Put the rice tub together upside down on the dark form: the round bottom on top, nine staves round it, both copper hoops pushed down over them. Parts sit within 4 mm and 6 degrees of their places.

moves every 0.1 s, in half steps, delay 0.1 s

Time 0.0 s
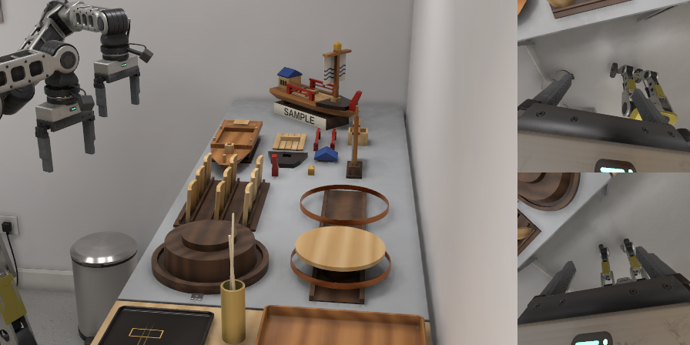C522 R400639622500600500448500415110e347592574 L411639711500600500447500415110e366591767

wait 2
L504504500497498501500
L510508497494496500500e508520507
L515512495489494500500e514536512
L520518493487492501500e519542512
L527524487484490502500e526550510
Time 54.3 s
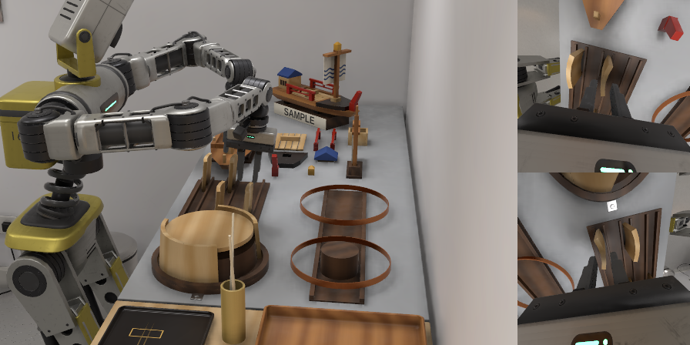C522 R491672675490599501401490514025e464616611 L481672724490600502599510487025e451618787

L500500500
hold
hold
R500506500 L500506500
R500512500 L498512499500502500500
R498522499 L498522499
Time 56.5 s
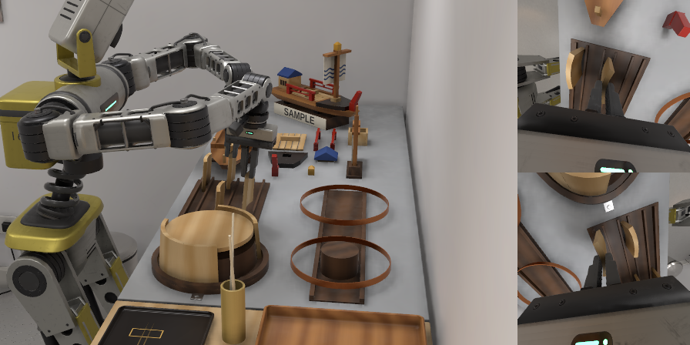C522 R492662671491600503406491534009e463611606 L479671721491600502598510483009e453618785

R507414445500584500500 L474472436500510500500e542478459
R510448444500590500500 L472486426500514500500e548478450
R510480444500592500500 L468496420500516500500
R509498441500592500500 L466500417500514500500
R509500441500592500500 L469500416500514500500
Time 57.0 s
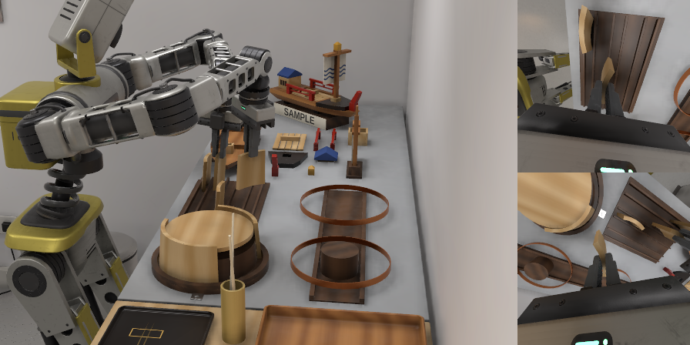C522 R494649656497600509463491593009e456602591 L471667700491600504595509471009e467613770

R509502441499592502500 L466500417499514502500
R511500442500592500500 L468500418497514501500
R511500442500590500500 L468500418498514499500e534490415
R509500441500590500500 L466500417500516500500e528486408
R509500439500592500500 L468500418500516500500
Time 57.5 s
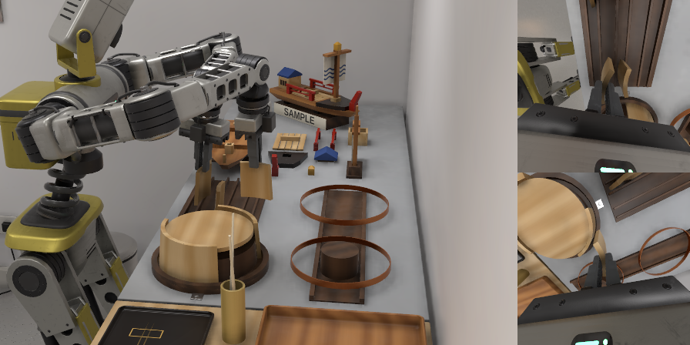C522 R497649639505600509548490587009e449600578 L462668677491600505590510458009e478610746

R509500439500592500500e471484469 L468500418498514499500
R509498441500592500500 L468500418498514499500
R507500440499592502500 L468500418500514500500
R508502438499590502500 L470502419499514502500
R507508440498588499500 L474506420497514501500
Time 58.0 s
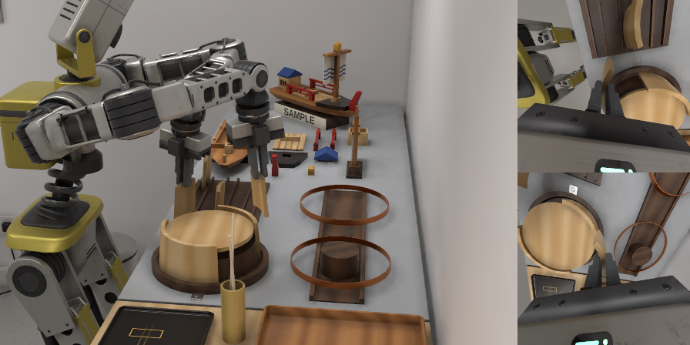C522 R499650622509600502598491518009e442597571 L453668654492599506583510446009e480609720

R502532451498576499500 L479510429498512499500
R497560464500560500500 L485512440500510500500
R494578478500538500500 L494510457500508500500
R493580491500518500500 L498508473
R494562500500506500500e502518494 L498504488
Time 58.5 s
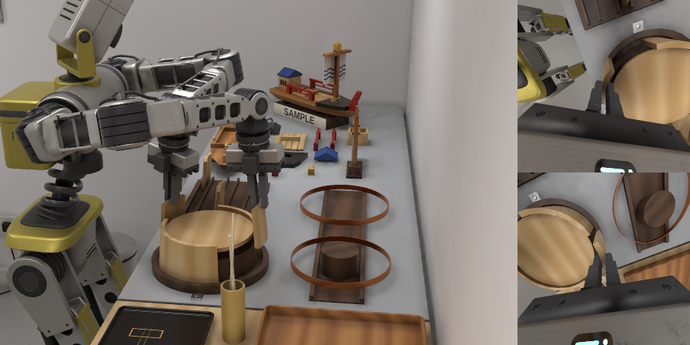C522 R498666613509600497595490471009e440602567 L450670640493599507578510439009e477611704

R495536502 L500502496
R497514503500500500500
R500504500
hold
hold
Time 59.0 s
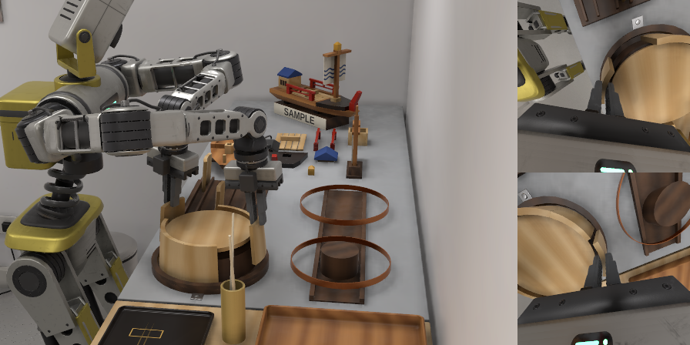C522 R498671614509600497595490470009e441604567 L449671639493600506578510439009e477612704

hold
R497502501 L500502500
R497506501 L503504499
R493512501503500499500 L506510496
R488516504 L509516493498502499500
R488514504 L509516493
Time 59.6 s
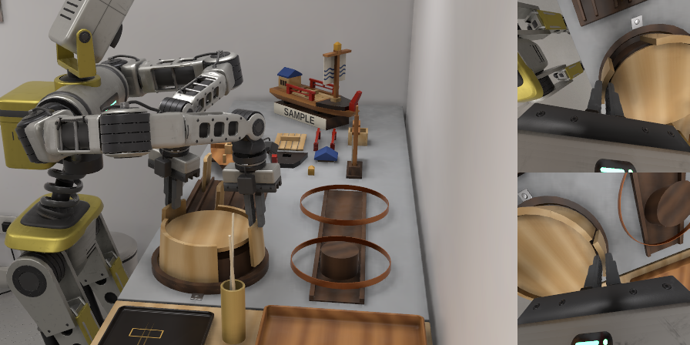C522 R496673614510600498595490470009e440605566 L451673638493600506578509438009e477613703

R493512501 L506512496
R497514501 L503512497
R499514502 L501514498
R499510502 L501512498
R499506502 L500508500
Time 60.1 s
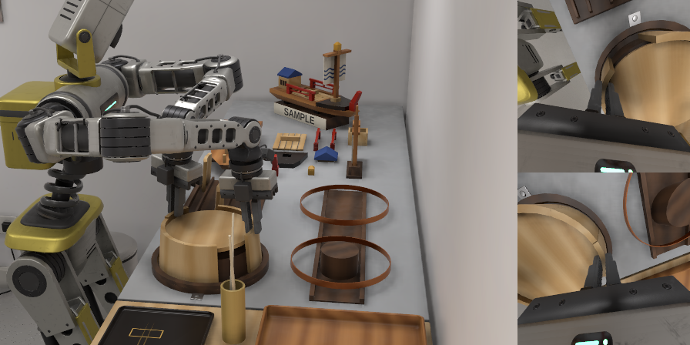C522 R495677615510600498595490470009e441606565 L452677637493600506578509438009e477615703

hold
hold
R501500498500500500516 L500500500500500500516
hold
hold
hold
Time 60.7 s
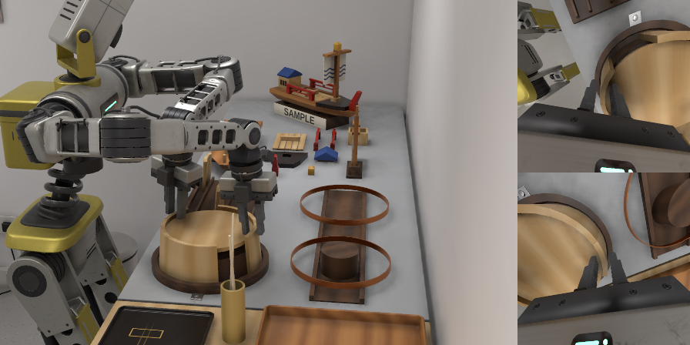C522 R495677615510600498595490470025e441606565 L452677637493600506578509438025e477615703

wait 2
R499488504500498500500 L502494501
R497472507500490500500 L502486505500498500500
R494464521500470500500 L501472518500496500500
R490464535500450500500 L504464534500494500500
R487478549500430500500 L506470554500490500500e511476554
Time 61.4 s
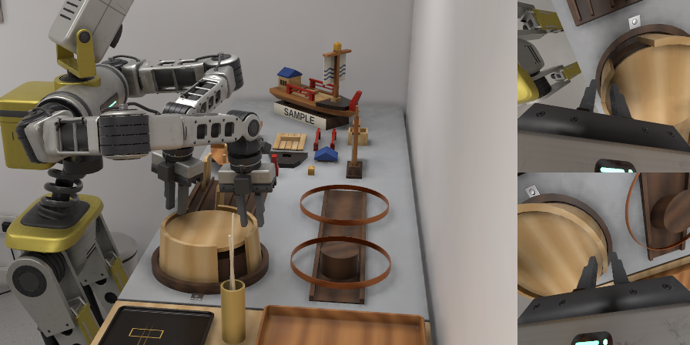C522 R494671618510600500598490485025e440604566 L452672640493600506579509440025e478612707

R483494558500416500500 L509482573500488500500e512482572
R482500560500412500500 L511494584500486500500e511494584
R481500559500412500500 L512498589502486501500e507498589
R481500559500412500500 L513500591502486501500e502498598
R481500559500412500500 L513500591500484500500e494500601
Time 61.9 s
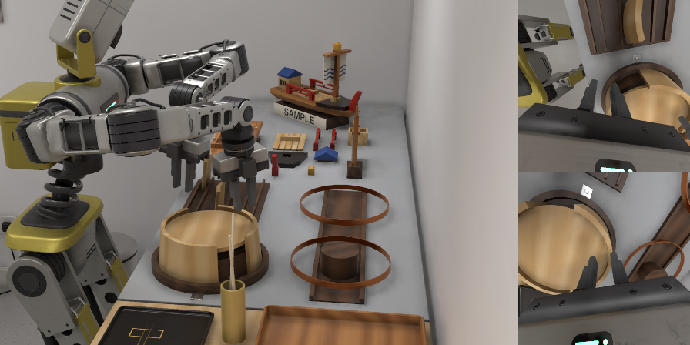C522 R489669634507600507579490561025e446605571 L455669662492600505586509450025e480610731

R481500559500412500500 L511500591500484500500e486504598
R481500559500412500500 L512500589502486501500e479502599
R481500557500412500500 L512500589501486503500
R481500557500412500500 L511500591502484501500
R481500557500412500500 L513500591502484501500
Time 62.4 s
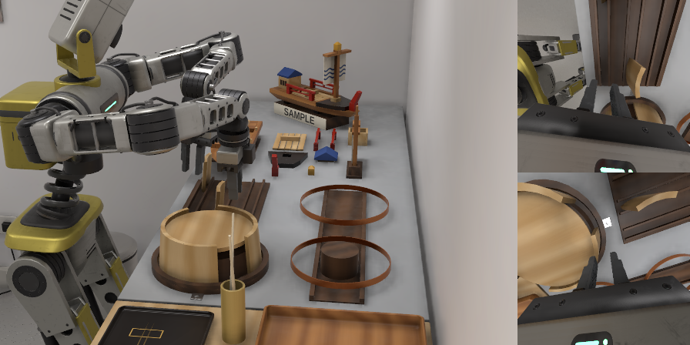C522 R484669650500600509506491599025e453607581 L458669687491600503593509463025e473611760

R479500556500412500500e524502546 L514500590500486500500
R479500556503412499500 L512500589500486500500
R482500555501412498500 L512500589502484501500
R482500555500412500500 L511504586502484501500
R482502555500414500500 L511508580500488500500
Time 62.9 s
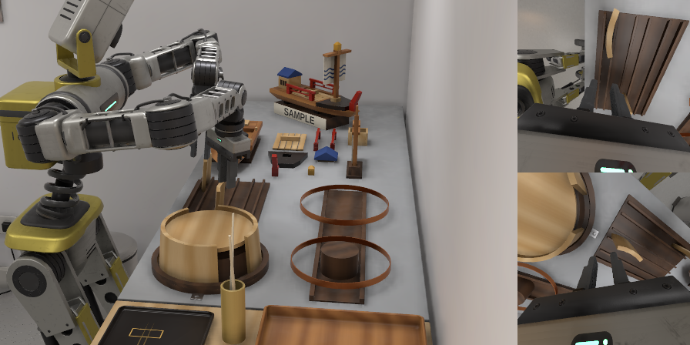C522 R478669666493600506429491570025e460610596 L462669712491600501597510478025e454616785

R482508549500420500500 L510510567500490500500
R485512542500432500500 L506512550503492499500
R491514529502454501500 L505510530503494499500
R496512516502474501500 L505506515
R500506506500488500500 L502502505
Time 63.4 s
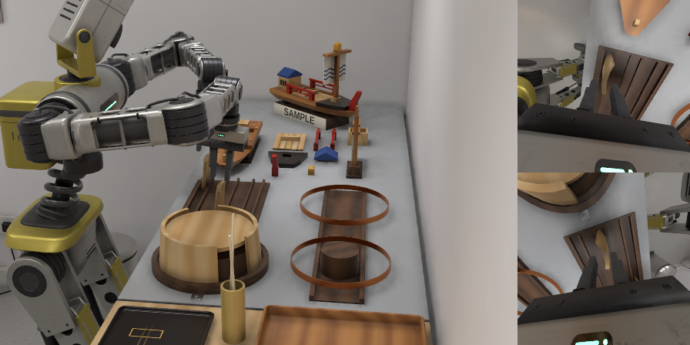C522 R475671677490600501402490517025e463613606 L463672726491600501598509485025e442619793

hold
hold
hold
hold
R498506499 L500506500
R498512499501500498500 L500514500500498500500
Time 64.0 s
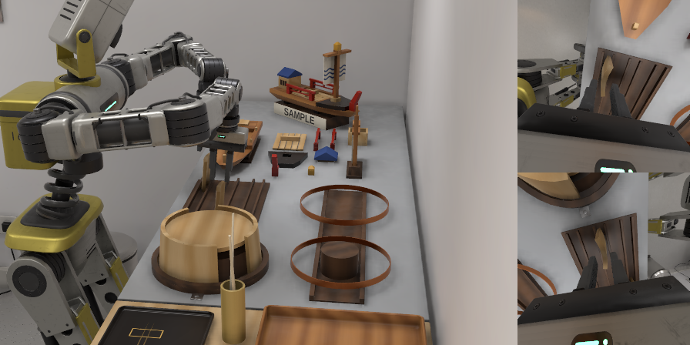C522 R475672677490600501401490514025e463613607 L464672727491600501599509485025e442620793

R497522501 L498522499
R496528500 L498526499
R497522501 L500522500
R500512500 L498512499
hold
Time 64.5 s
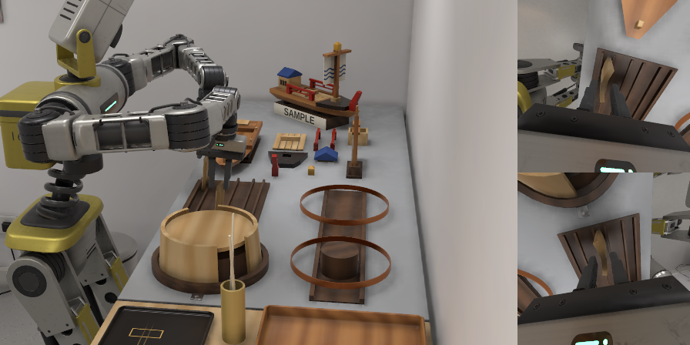C522 R474678677491600501401491514025e463616607 L463678727491600501599509486025e442621793

L500502500
R500500500500500500475 L500502500498500499475
L500500500
L500498500500500500500
hold
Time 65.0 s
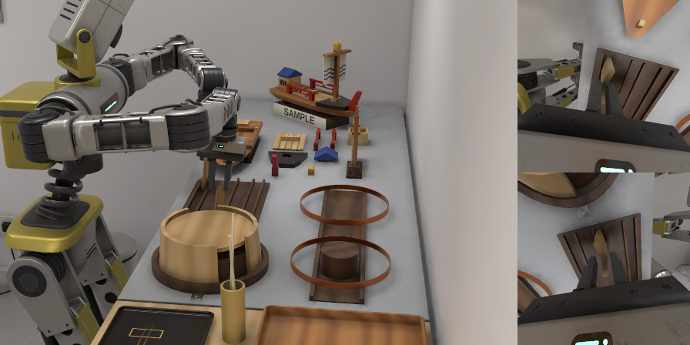C522 R474678677491600501401491514025e463616607 L463678727491600501599509486009e441621793

L500500500
hold
hold
hold
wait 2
R498490499 L500494500
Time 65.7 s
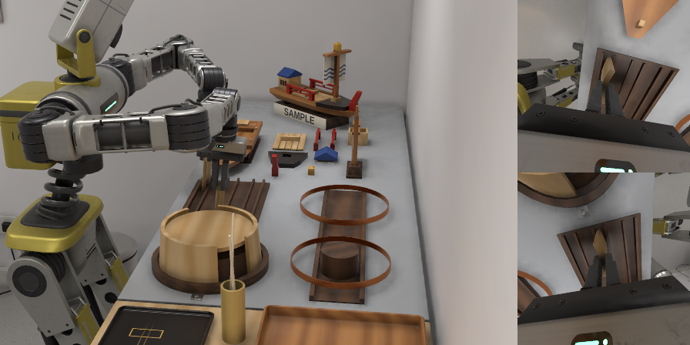C522 R474678677491600501401491514009e463616607 L463678727491600501599509486009e441621793

R499478497500498500500 L501486498
R502450486500488500500 L501466492500504500500
R506422470500476500500 L501446481500510500500e520472489
R508406447500458500500 L500430463500516500500e542466472
R512404427500444500500 L500422446502524501500e560460457
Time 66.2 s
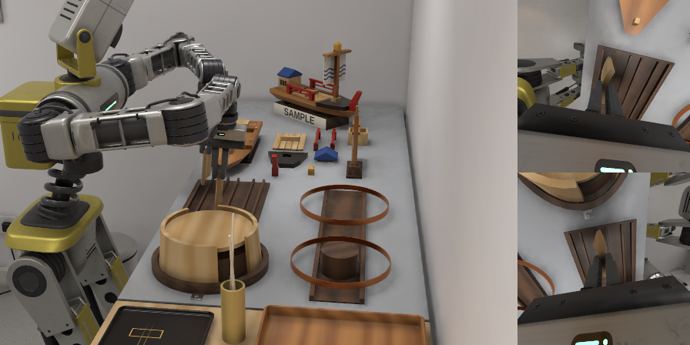C522 R474667674491600501400491504009e462611604 L463671725491600501598509483009e444618792

R512414416499434502500 L502424432501532503500e571454440
R512430412499430502500 L503430424500536500500e570450429
R514456411498428499500e469472442 L502448419500538500500e566456423
R515482409498428499500e466478441 L501468416500538500500e561468419
R516494412499428502500e463484442 L501486416498538499500e553476416
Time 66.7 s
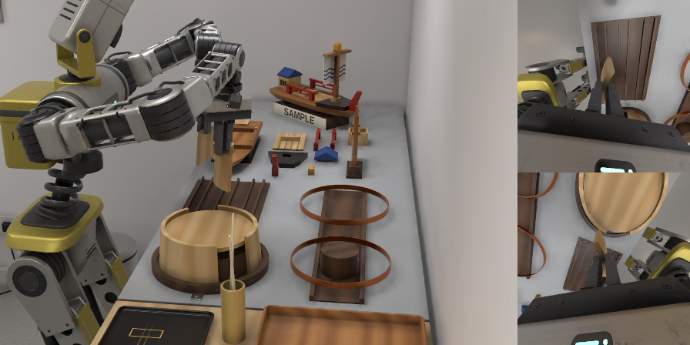C522 R478646649493600495421491440009e453601584 L464651703492600505587510451009e465604770

R516500412499428502500e465496443 L503496417498538499500e544482417
R514500413500426500500e465508443 L502500419500538500500
R514500411498426499500e458500444 L501502416500540500500
R516500412498428499500e456502448 L501502416498540499500
R515500414500428500500e459514451 L502502419498538499500
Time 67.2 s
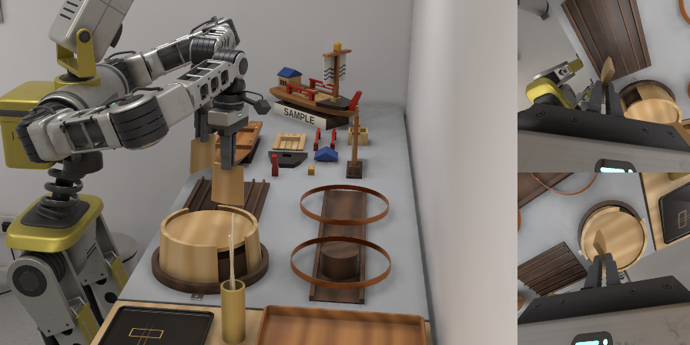C522 R482646624498600491478491403009e442601569 L464650680494600508562510422009e476601745

R515504415500428500500e459520453 L505512418500538500500
R514512417498430499500 L503526417500536500500
R512534427498438499500 L504542422498534499500
R508554443500448500500 L504556431498530499500
R503572465500462500500 L503560445500522500500
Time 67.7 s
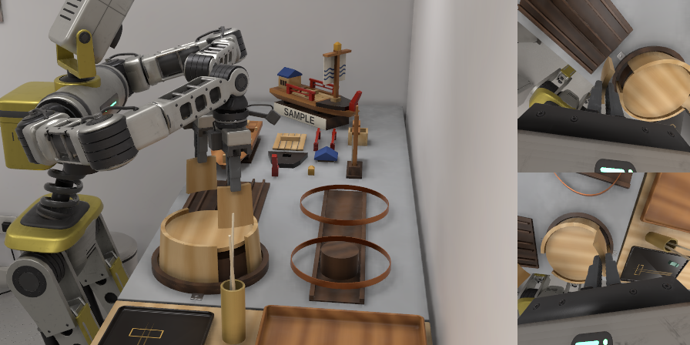C522 R486651602504600492539491408009e431609557 L465657658497600509532509406009e479606722

R501578481500478500500 L502558458500516500500
R500570496498490499500 L502548475498510499500
R497556501 L503536488498504499500
R499536504500498500500 L501520496
R499518502 L499510497
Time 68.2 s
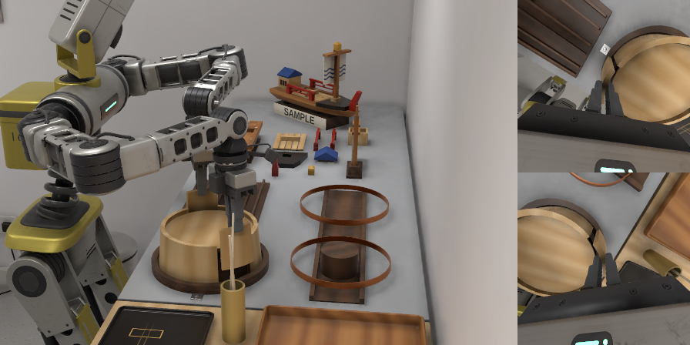C522 R486669598505600492553490416009e430617555 L466670649498600509521509403009e480612715

R499506502 L500504500
R499502502
L500500500
hold
hold
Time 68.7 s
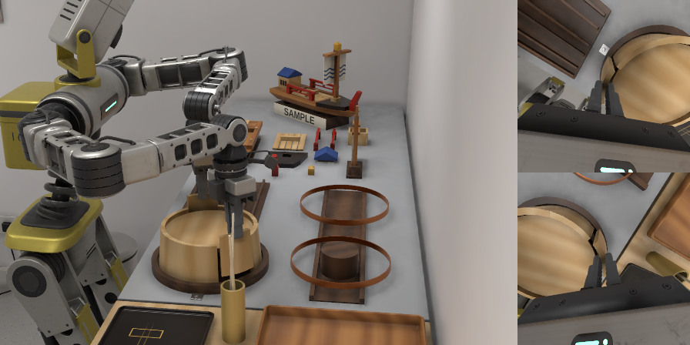C522 R486671599505600492553490416009e430617555 L466671649498600509521509403009e480612715

hold
R499502502 L498502499
R497504503500502500500 L499504497
R495510507 L499510491499500502500
R494516510 L501516487
R494516510e502500501 L502516490
R495512507e500496500 L501512492
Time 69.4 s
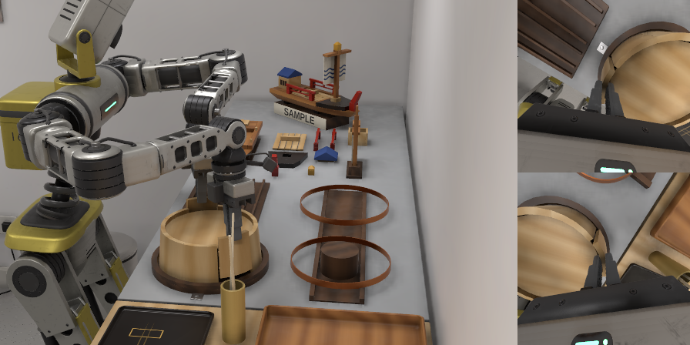C522 R485674600505600492552490415009e430618555 L466673647497600509521509403009e480614713

R499512504 L500514496
R499514502502500501500 L501516498
R500510500 L501512498
R500506500 L500506500
hold
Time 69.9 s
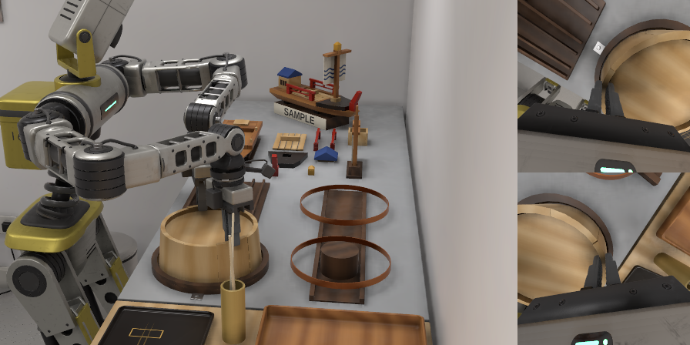C522 R484677601505600493552491415009e430618555 L466677646497600509521509403009e480616712

hold
hold
R500500500500500500516 L500500500500500500516
hold
hold
hold
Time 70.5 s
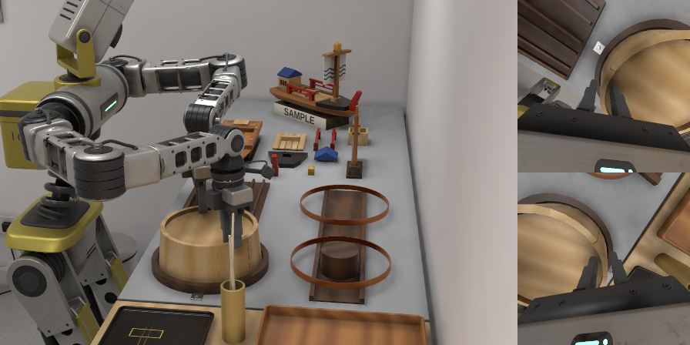C522 R484677601505600493552491415025e430619555 L466677646497600509521509403025e480616712

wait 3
R500496500 L504490501
R503488503 L508478507501502498500
R511476511501504498500 L525468523500504496500
R520466519503508497500 L544464539499506493500e503472546
R535470531504512495500 L565476558499506491500e504476566
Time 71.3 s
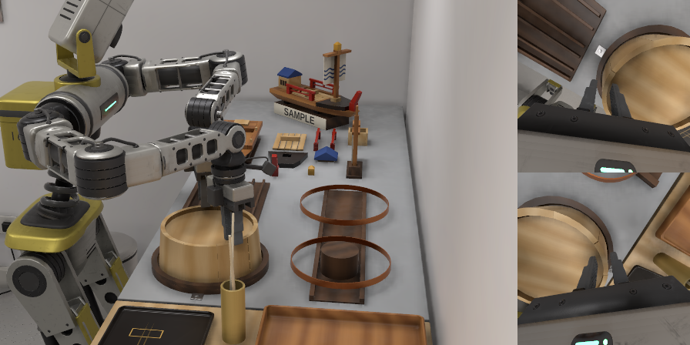C522 R486673603506600493550491414025e432617556 L470672650500600508519508402025e480612718

R547482543507514494500 L579492571499508491500
R557492551508518490500 L586500576498510488500
R563498553508520490500 L586500576498510488500
R566500557508520490500 L586498576498510488500
R566500557509520489500 L586500576498510488500
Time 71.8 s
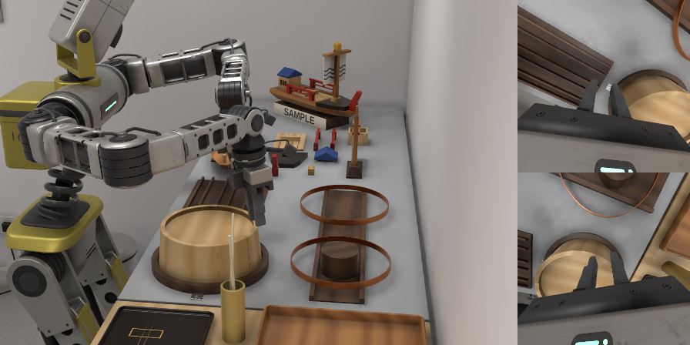C522 R501669616512599499535494407025e444616567 L492669669510599506512505401025e480612740

R566498557507520488500 L586500576498510488500e484500567
R566498557507520488500 L586500576499510487500
R566500557507520488500 L586498576497510486500
R566502555508522486500 L584500575496510488500
R564508554506522485500 L586500576496510488500
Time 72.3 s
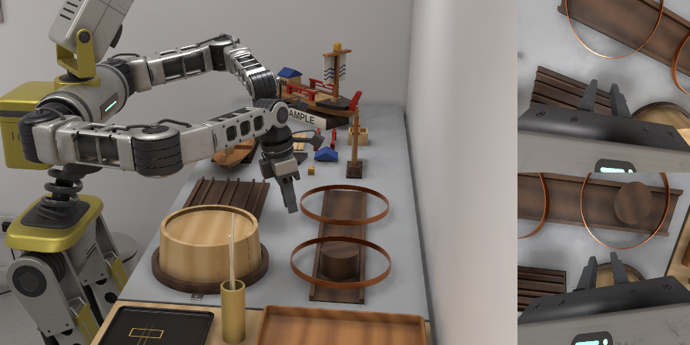C522 R519669632523597502516498401025e455618582 L516669691522597502502501400025e475614757

R564518554505520487500 L586500576496510488500
R566536555505520487500 L584504575496510488500e485510531
R564550554503520486500 L585514573496510488500e488510523
R560556548503518488500 L585540573496510490500
R554556543503516488500 L583564572496508490500
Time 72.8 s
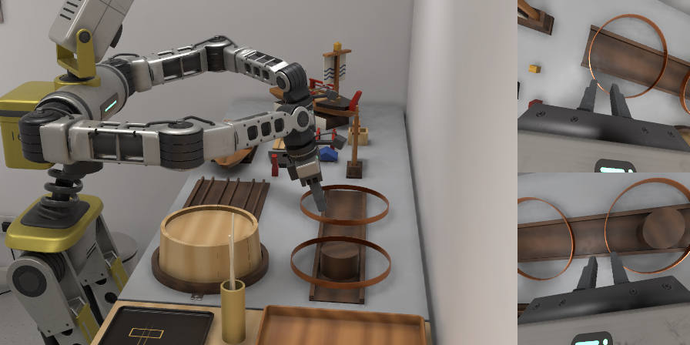C522 R537678647534594501496502400025e463624603 L540672712533594495493498400025e471618766

R542548534502514490500 L573572564496508490500
R531536525501510492500 L559566552497508490500
R520522515 L539546533499504493500
R510512506499502497500 L520526515
R506504502501502498500 L507510503499502497500
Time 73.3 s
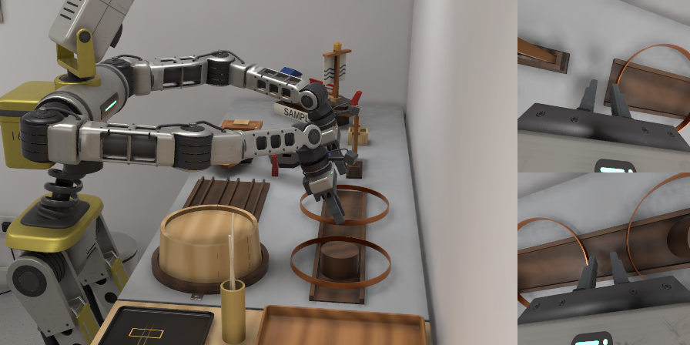C522 R546688654540591498487504401025e464630616 L556688726539592491487496401025e471627765

hold
L500500500
hold
hold
hold
R500508500 L501508498
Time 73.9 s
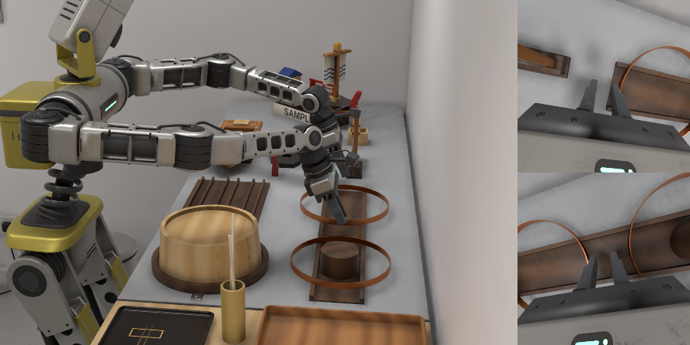C522 R547689654541591498486505401025e464630616 L557689727540591490486496401025e471627765

R500516500 L501516498
R500528500 L501528498500498500500
R500536500 L501534496
R501530507 L501530492
R501518513 L499518487e509500489
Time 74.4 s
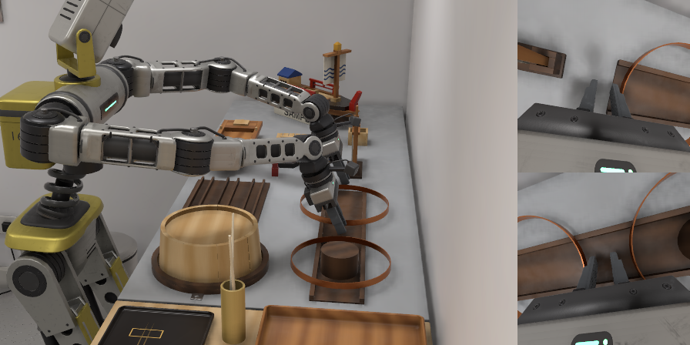C522 R547696655541591498486505401025e464634619 L557696725540591491487496401025e472631763

R501506518 L497510481
R503502519 L497502481
R503500514 L498500488
R499500513500498500500 L498500488
R499500513
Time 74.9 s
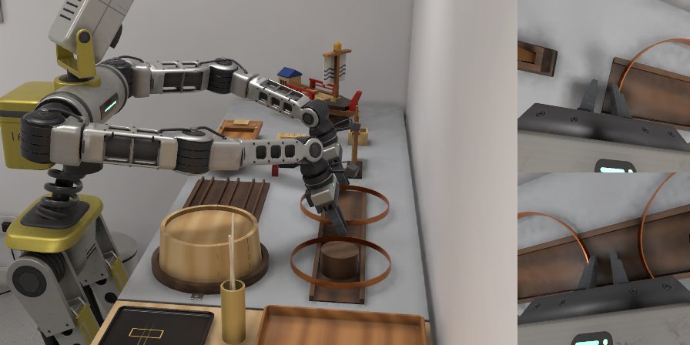C522 R547697657541591497485503401023e463634623 L556697723540591491487496401024e473630762

hold
L498500488497502501500
hold
L498498488
R497494512 L498492488
R496484509 L496482488
R490460503 L490458481
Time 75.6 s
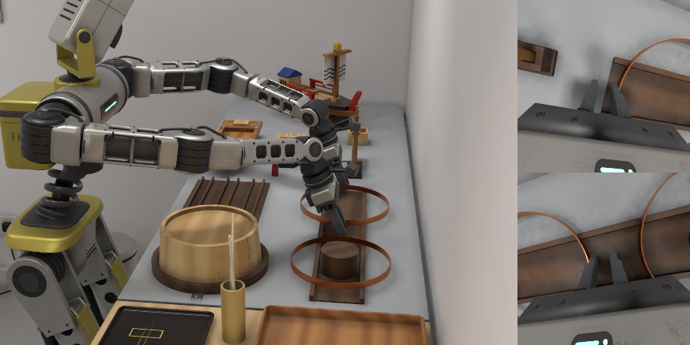C522 R547696657541591497485503401023e463634623 L556696723540591492487497401023e473629762

R481436494 L479438472
R466422482 L463424459
R451420472504496500500 L450420448497500501500
R443426464 L441424442
R441436459502496501500 L437436438e492462510
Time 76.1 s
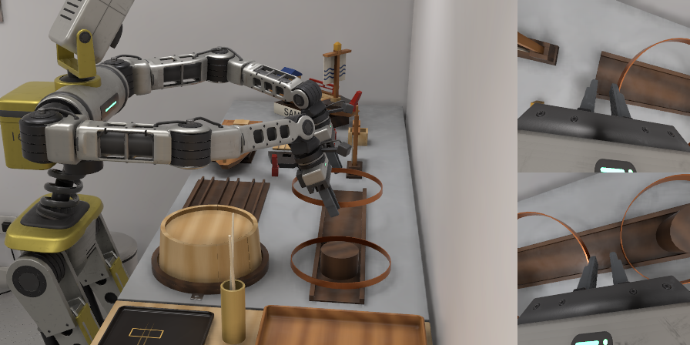C522 R539678650541591497486503401023e462622601 L548679715540592492488497401023e470621766

R438458460502496501500 L435458437
R437478459 L433478436497500501500
R437490458504496501500 L433490436
R439494458 L436494435496500499500
R439498458504496500500 L435496437
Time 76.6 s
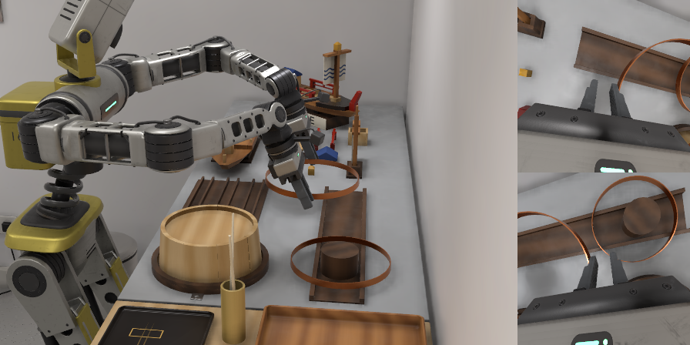C522 R523671635541591497488503401023e454617579 L530671701540592493490497401023e470616766

R437498458 L433496436
R437498458502496501500 L433498436
R439498458502496501500 L435498437497500501500e515488467
R439498458e446496446 L435498437
R439498458504496500500e441492448 L433496436
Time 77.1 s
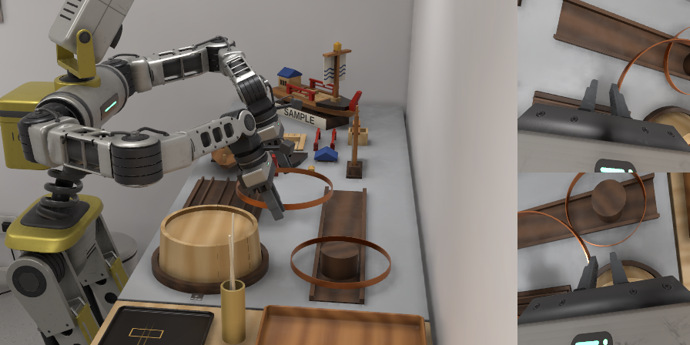C522 R506671621541591498489503401023e440617562 L513671687540591494491497400023e474614759

R439498458e435498448 L433496436496502500500
R437498458503496499500 L433498436496500500500
R439498458 L435498437
R439498458504494501500 L435498437
R439498458 L434496439
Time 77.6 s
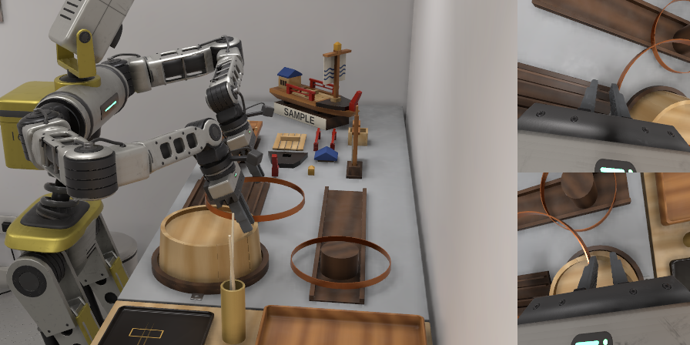C522 R490671607541591498490503401023e421618550 L496671672540591495493497400023e479613745

R439498458 L432498438496500500500
R440500461503496499500 L434500439
R444504462 L440504441
R452510470 L449508449
R461512480 L459510458496500500500
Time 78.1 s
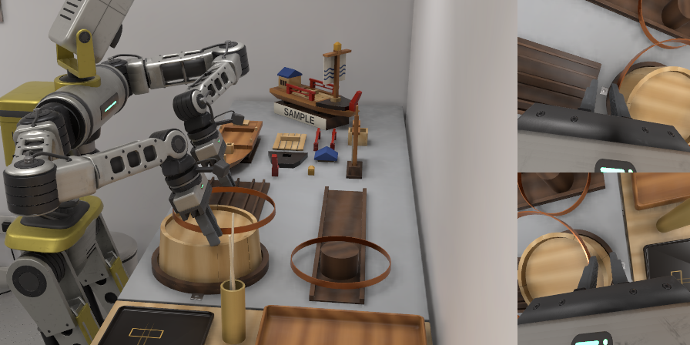C522 R474672593541591499492503400023e398621543 L479672659541591495493497400023e481613728

R474510490 L473508470
R486506498 L485504479
hold
hold
L497498490
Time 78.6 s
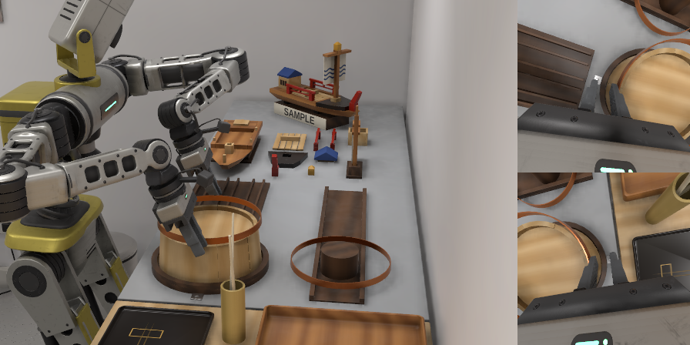C522 R470674589541591499492503400023e392622543 L474674655540591495494497400023e481614723

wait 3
R497502512504496500500
R497508514 L497502492
R497518514 L497514492e501504498
R497528512 L497526492e500510494
R497538512 L497534490e500516494
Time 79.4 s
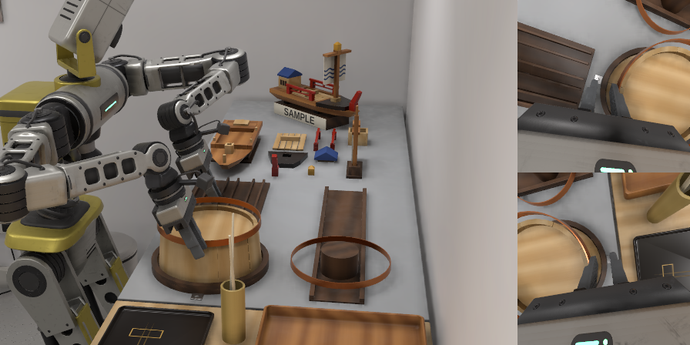C522 R469677589541591500492503400023e392623543 L474677655540591495495497400023e481615722

R497544512 L497542490
R497546512 L499544491497502501500
R500544511 L499542491
R500542511e511500500 L499538491
R499536513 L499534491
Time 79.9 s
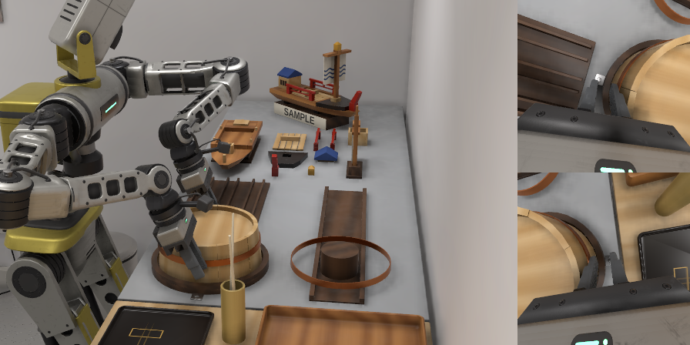C522 R469689589541591500492503400023e394625543 L474689655540592496494498400023e481622721

R497524512 L499524491
R497514512 L497512490
L497510490
hold
hold
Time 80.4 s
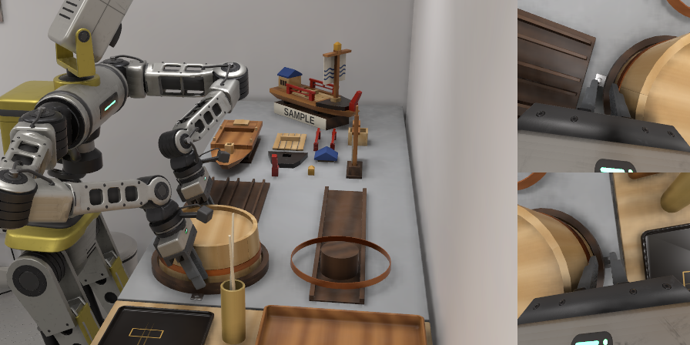C522 R469692589542591500492504400023e394625543 L474692655541591495495497400023e481623721

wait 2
R497508512 L499504491
R496504509 L499500493
R497502503 L498498499
R495500496 L500496506
R496498488 L499494513
